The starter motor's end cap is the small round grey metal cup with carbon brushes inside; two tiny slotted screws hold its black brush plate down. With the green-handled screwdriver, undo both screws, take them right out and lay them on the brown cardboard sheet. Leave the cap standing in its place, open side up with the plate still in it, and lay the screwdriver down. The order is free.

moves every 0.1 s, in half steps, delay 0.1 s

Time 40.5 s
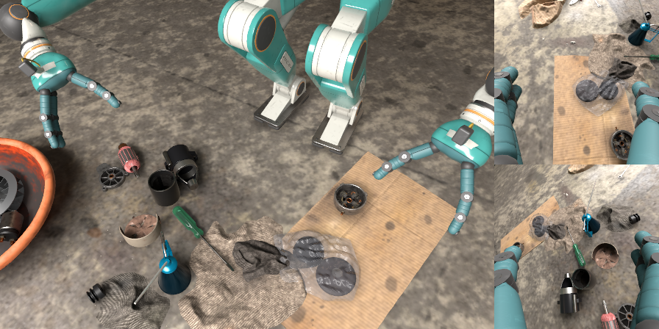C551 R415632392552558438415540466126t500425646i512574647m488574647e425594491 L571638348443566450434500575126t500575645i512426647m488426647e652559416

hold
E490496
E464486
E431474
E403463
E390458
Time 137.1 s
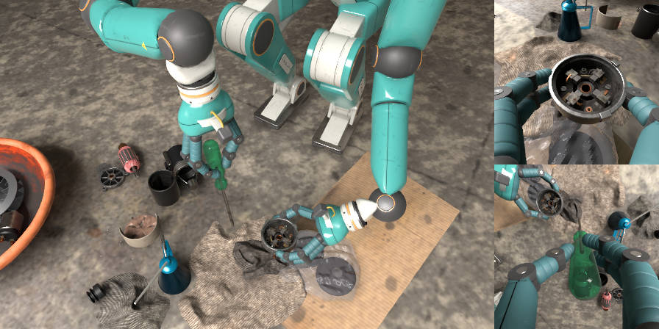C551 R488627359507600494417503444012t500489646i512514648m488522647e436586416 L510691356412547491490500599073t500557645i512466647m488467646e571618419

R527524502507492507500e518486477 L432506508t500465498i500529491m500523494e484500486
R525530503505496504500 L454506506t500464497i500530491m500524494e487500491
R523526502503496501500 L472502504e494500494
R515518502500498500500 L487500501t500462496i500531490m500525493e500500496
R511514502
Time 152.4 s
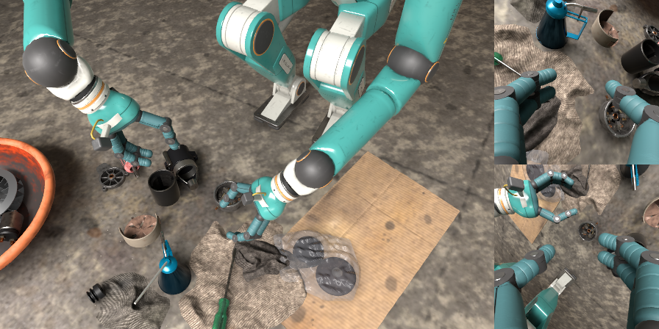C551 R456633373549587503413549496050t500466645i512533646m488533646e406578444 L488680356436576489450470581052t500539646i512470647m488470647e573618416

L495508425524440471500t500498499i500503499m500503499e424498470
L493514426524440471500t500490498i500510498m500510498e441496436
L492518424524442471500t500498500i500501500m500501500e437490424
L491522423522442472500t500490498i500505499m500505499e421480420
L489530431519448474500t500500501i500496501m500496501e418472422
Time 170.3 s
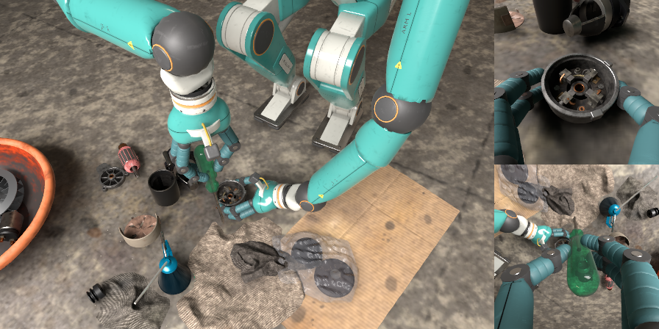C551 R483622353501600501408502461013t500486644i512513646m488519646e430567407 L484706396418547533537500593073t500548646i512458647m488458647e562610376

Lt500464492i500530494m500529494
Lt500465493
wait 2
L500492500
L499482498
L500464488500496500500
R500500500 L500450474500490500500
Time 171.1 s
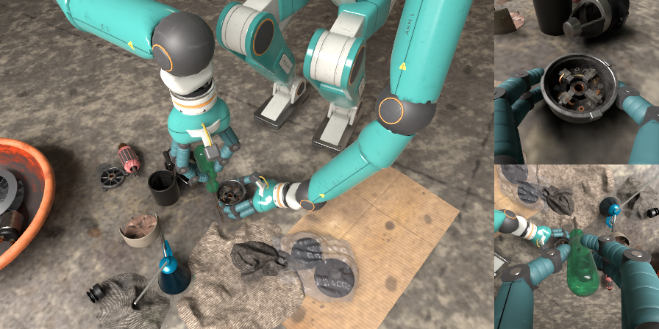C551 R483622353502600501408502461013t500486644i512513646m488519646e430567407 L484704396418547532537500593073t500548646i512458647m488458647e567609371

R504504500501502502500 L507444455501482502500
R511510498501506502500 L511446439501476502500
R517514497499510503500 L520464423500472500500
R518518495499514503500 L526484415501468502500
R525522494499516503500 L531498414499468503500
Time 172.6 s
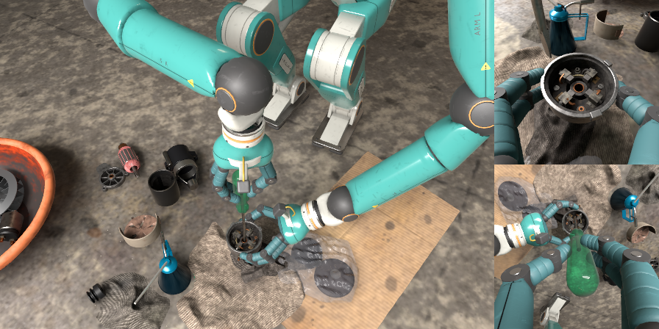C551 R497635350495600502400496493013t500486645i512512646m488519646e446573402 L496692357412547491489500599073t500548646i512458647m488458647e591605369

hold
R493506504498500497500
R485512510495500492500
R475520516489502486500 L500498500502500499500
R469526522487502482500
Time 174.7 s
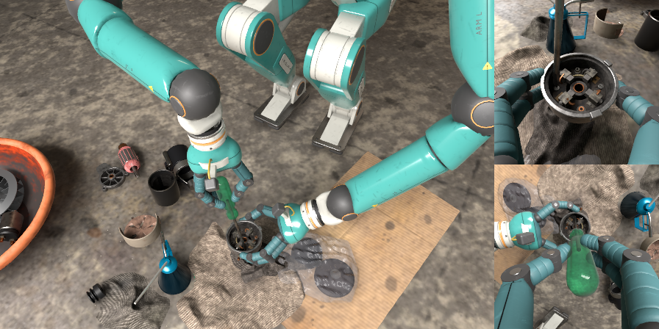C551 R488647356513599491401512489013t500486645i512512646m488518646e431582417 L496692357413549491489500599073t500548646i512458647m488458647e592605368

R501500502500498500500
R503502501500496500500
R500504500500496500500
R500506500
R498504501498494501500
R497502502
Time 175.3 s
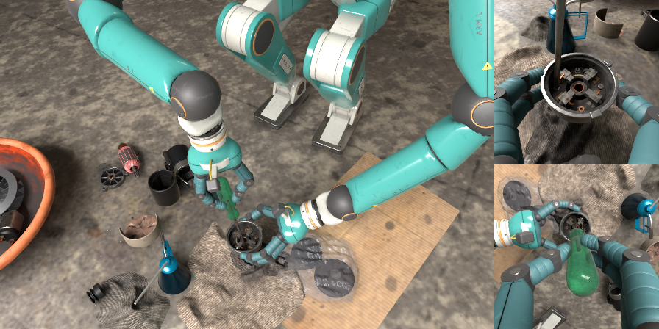C551 R489648356513599491402512485013t500486645i512512646m488518646e431582417 L496693357413549491489499599073t500548646i512458647m488458647e592605369

R495502503500504500500 L499498498500500500500
R497502502503512498500 L500498500
R497502502502506499500
R498502501498496501500
R498502501
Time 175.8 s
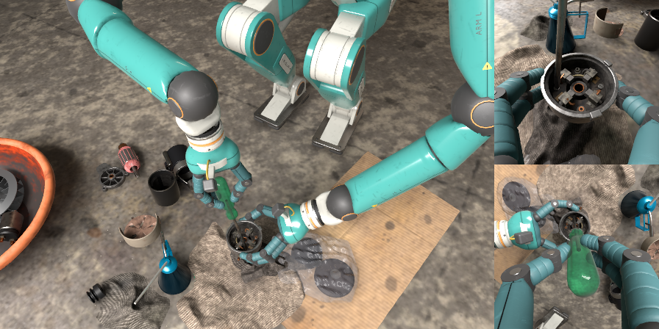C551 R488648356514599491401512489013t500486645i512512646m488519646e430583418 L496692357413549491489499599073t500548646i512458647m488458647e592605368

hold
hold
R512500493505496508500
R524498485509494514500
R530498481510502515500
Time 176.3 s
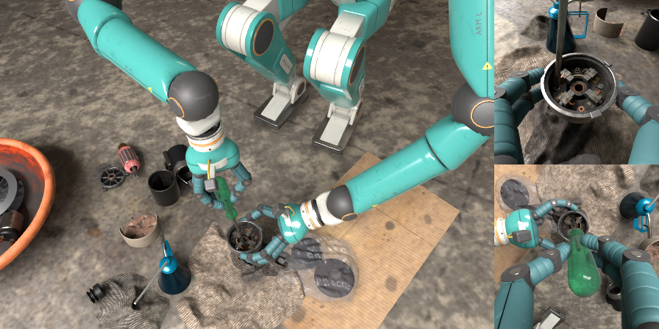C551 R489648355510599493401509485013t500486645i512512646m488519646e434582414 L496693357413549491489499599073t500548646i512458647m488458647e592605368

R529500482511512517500
R531502482511506517500
R530504484510498515500
R517504489506496510500e537486476
R505504497e512492490
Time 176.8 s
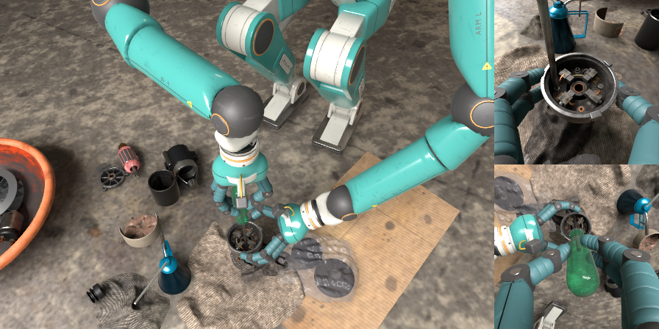C551 R497647351495600502401496488013t500486645i512512645m488518646e449578404 L496693357413549491489499599073t500548646i512458647m488458647e591605368

hold
hold
Rt500509499i500502499m500491501
Rt500520492i500512500m500481493
Ri500510498
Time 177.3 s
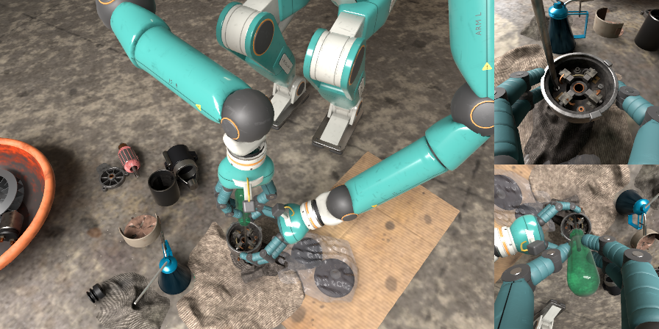C551 R497647351495600502401495487015t500488645i512519645m488521648e449578404 L496693357413549491489499599073t500548646i512458647m488459647e592605368

Rt500518492i500510498m500478491
Rt500516493i500503499
Ri500498501m500476491
Ri500495501
hold
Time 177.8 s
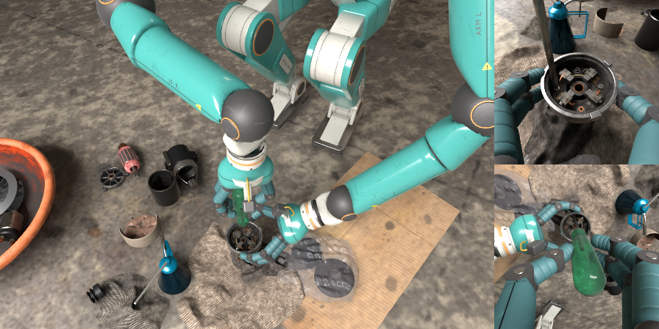C551 R497647351495600502401495487016t500489645i512522645m488522648e449578404 L496693357413549491489499599073t500548646i512458647m488459647e592605368

hold
hold
R506504501498486501500
R508504502499474503500
R507504503499468503500
R502506503500470500500
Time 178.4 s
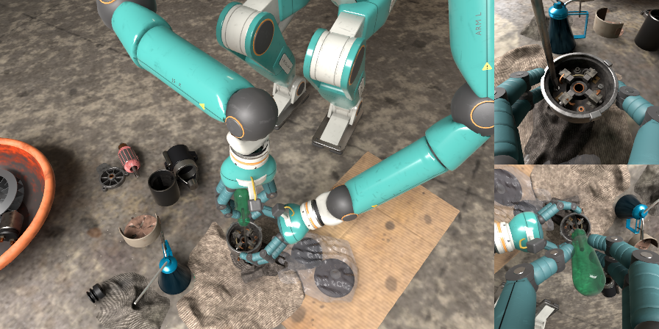C551 R498647351493600501403494475015t500489645i512520645m488522648e450577403 L496693357413549491489499599073t500548646i512458647m488459647e592605368

R501504502500480500500
R498504501
hold
hold
Rt500498501i500499502m500497499
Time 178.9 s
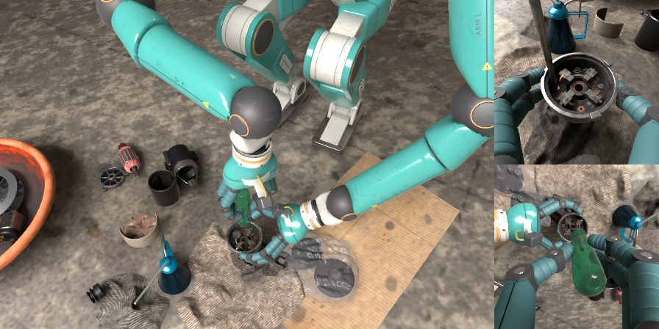C551 R498647351492600500407493464015t500489645i512520645m488522648e449577403 L496693357413549491489499599073t500548646i512458647m488459647e592605368

hold
Ri500497501
Ri500495500m500497499 L502498499
R500502500i500495500m500498499
Rt500502499i500499500
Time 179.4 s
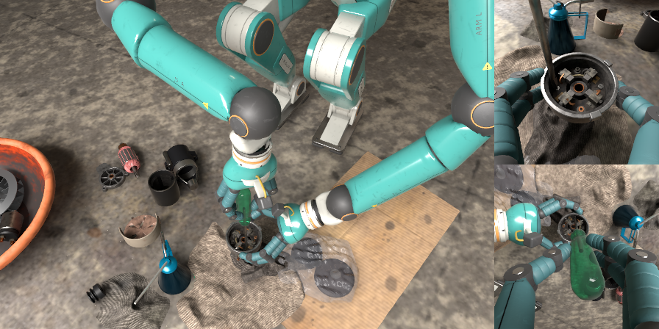C551 R498648351493600500407493464017t500486646i512517647m488522647e449577403 L495692357413549491489499599073t500548646i512458647m488458647e592605368

R500500500499500498500t500514494i500492497m500489497
R496494500500500496500t500525487i500484493m500480493
R491490501500500496500t500531481i500477489m500474489
R494488499t500529482m500473489
R498490501501500497500t500528483
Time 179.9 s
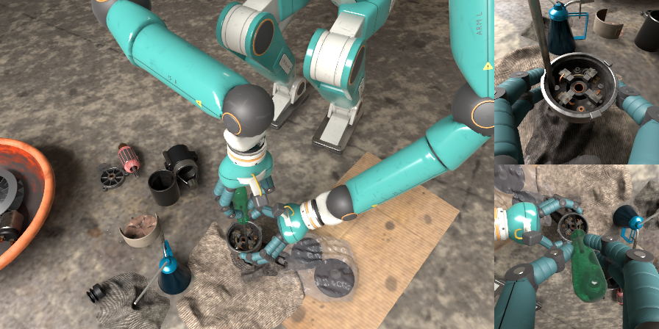C551 R497646351495600500407496464013t500489645i512516646m488522647e447577404 L496692357413549491489499599073t500548646i512458647m488458647e592605368

R495494503500504496500
R487500506496510493500
R481502512494516490500e460508523
R476504515493520485500
R473504517494522483500
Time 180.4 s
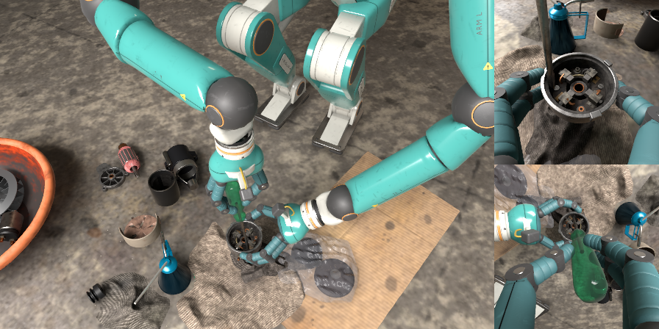C551 R493646353503600496403502474013t500489645i512516646m488522647e439579409 L496692357413549491489499599073t500548646i512458647m488458647e592605368

R473504517492520484500
R480502513493516485500
R486502509496512490500
R493500504498506497500
R498500501499502498500
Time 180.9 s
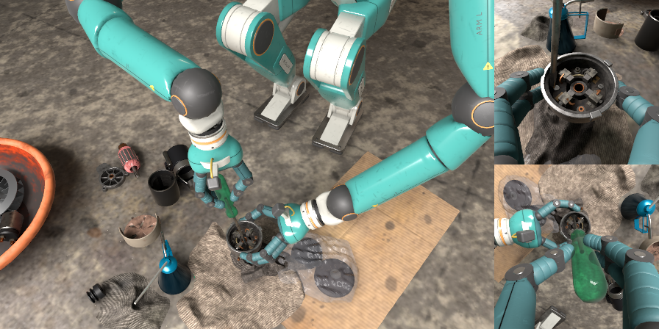C551 R489647356513599490402512487013t500489645i512516646m488522647e430582417 L496692357413549491489500599073t500548646i512458647m488458647e592605368

hold
hold
R503500498503502505500 L500500500499500498500
R506500498504502510500 L500500500500500496500
R506504498503502508500
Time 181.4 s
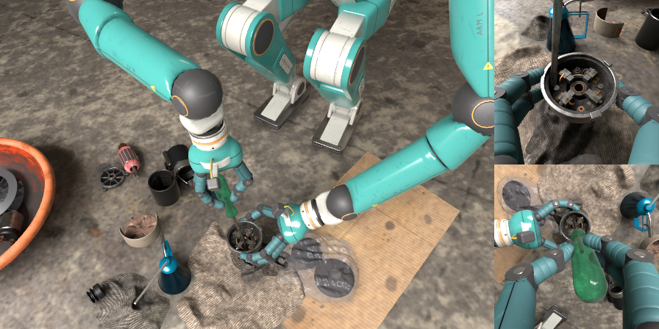C551 R489647356510599491401509488013t500489645i512516646m488522647e432582415 L496692357414550491489500599073t500548646i512458647m488458647e592605369

R504508500502502503500 L500498500498500497500
hold
R500502500
hold
hold
R499500503
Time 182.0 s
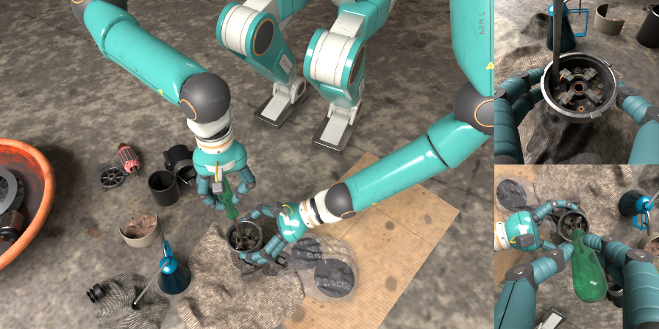C551 R490648356509599492401508489013t500489645i512516646m488522647e434583415 L496692357415551491489501599073t500548646i512458647m488458647e593605369

R497502502501500497500
R497504502
R498506501499498498500
R498504501498494501500
R495502503498494501500
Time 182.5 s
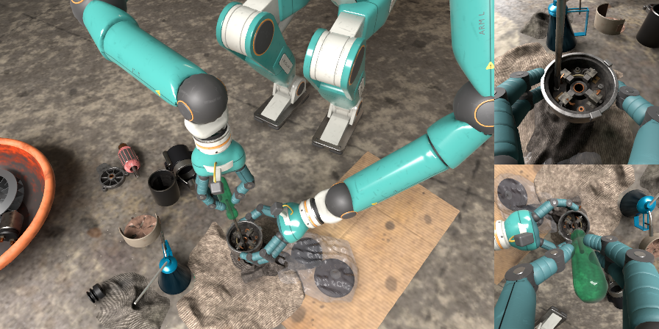C551 R489649356510599492401509487013t500489645i512516646m488522647e433583416 L496693357415552491489501599073t500548646i512458647m488458647e593605369

R495502503500504500500
R495502503503514498500
R495502503502506499500t500527484m500472488
R497502502500496500500
R498502501
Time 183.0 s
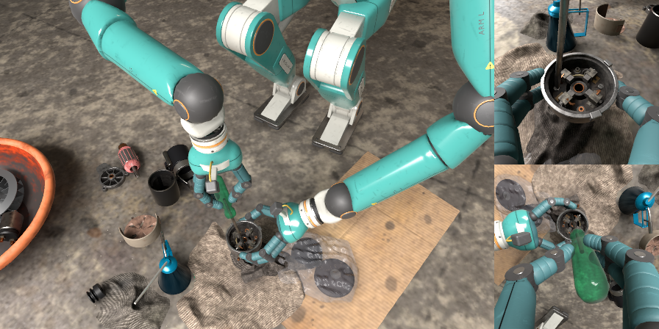C551 R488649357510599492401510490012t500489644i512516646m488522647e432583417 L496692357415551491489501599073t500548646i512458647m488458647e593605369

hold
hold
hold
R512500493503496508500e518488477
R522500486507494515500
R529500482511502517500
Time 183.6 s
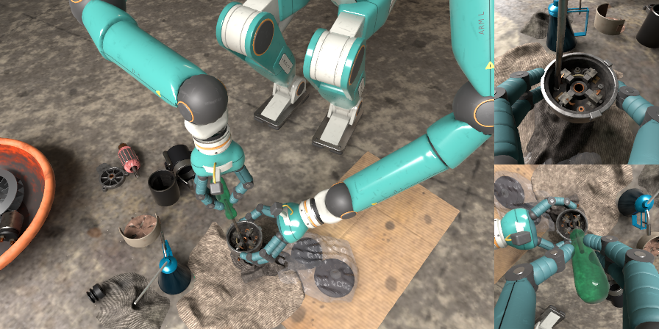C551 R490649355505600495401505487012t500490644i512516646m488522647e435581413 L496692357415551491489501599073t500548646i512458647m488458647e593605369

R529500479512510516500 L500498500
R531502478512506516500
R529504482510496515500
R520504490505482508500
R508504497502472503500
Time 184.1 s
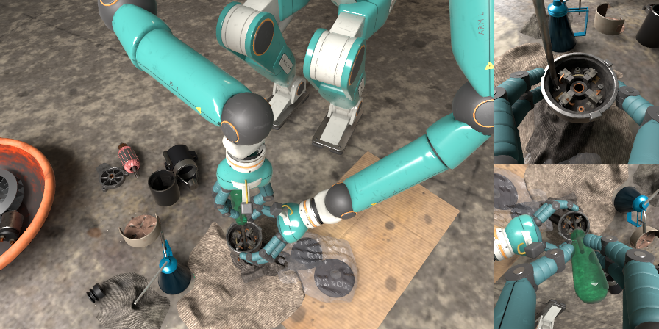C551 R497649351492600504401493485012t500489644i512516646m488522647e451578403 L495693357415552491490501599073t500548646i512458647m488459647e592605369

R501504502500470500500
R502504503499470498500
R499504503500480500500
hold
hold
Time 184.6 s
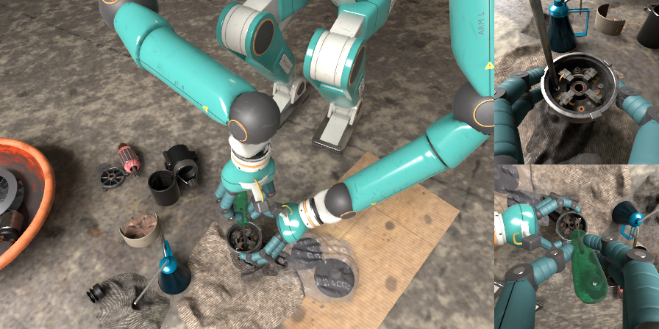C551 R497649351491600502406492466012t500489644i512516646m488522646e451577403 L495693357415551490489500599073t500548646i512458647m488459647e593605370

Rt500508497i500500498m500491500
Rt500520490i500512500m500482496
Rt500519490i500512499
R501504502t500517491i500513499
Ri500503500
